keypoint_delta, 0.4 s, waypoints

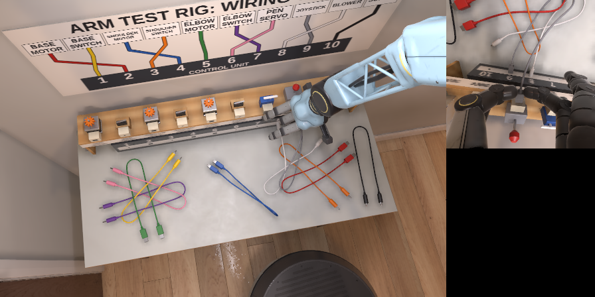R 232 1014 412, -8 98 19, -95 -1 -31, 9, tips 0 -18 158, 30 94 176, 0 15 161, -30 95 176. Base. Camera 1157, 0 96 30, 100 0 0

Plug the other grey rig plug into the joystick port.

R498499508491500496509500501t500513492i500500500m500479487r500499500 B501500500
